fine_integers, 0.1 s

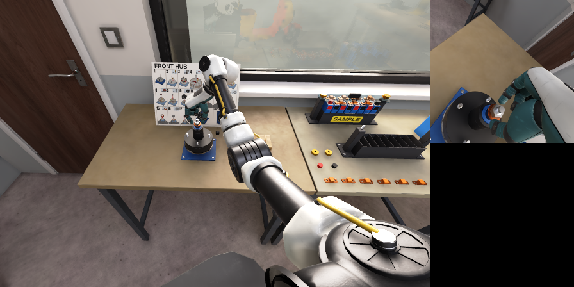R 615 -240 170, 0 0 -100, 44 90 0, 15, tips 15 26 124, 15 68 125, 7 43 74, -10 40 66, -22 39 59. Base. Head -27 46. Camera 70 -41 653, 61 -31 -73, -45 -89 0
61510,-23966,17010,-7067,-30573,33,1458,1450,2584,12407,1485,6789,12530,662,4296,7379,-1000,4006,6584,-2167,3892,5942,0,0,0,-4717,8039

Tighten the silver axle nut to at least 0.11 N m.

61492,-23945,17049,-3018,-31233,-36,1480,1465,2523,12398,1442,6769,12564,653,4338,7358,-1006,4006,6568,-2144,3888,5937,-1,6,-1,-4719,8039
